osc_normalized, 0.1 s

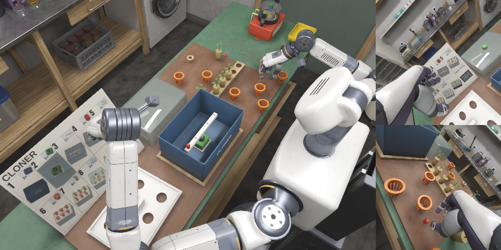R 343 -438 86, 0 0 -100, 86 50 0, 12, tips 15 28 124, 15 66 126, 7 44 74, -10 40 66, -21 39 60. L 520 280 338, 0 0 -100, -99 17 0, 59, tips 15 -10 124, 21 -85 126, 4 -84 125, -12 -85 122, -27 -87 109. Base. Camera 105 510 1022, 33 -46 -82, -82 -58 -1

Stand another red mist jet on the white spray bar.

[-0.001, -0.001, -0.016, 0.000, 0.000, 0.000, 0.75, 0.000, 0.000, 0.000, 0.000, 0.000, 0.000, 0.000, 0.000, 0.000, 0.000, 0.000, 0.000, 0.000, 0.000, 0.000, 0.000, 0.000, 0.000, 0.000, 0.000, 0.000, -0.25, 0.000, 0.000, 0.000, 0.000, 0.000, 0.000, 0.000, 0.000, 0.000, 0.000, 0.000, 0.000, 0.000, 0.000, 0.000, 0.000, 0.000, 0.000]
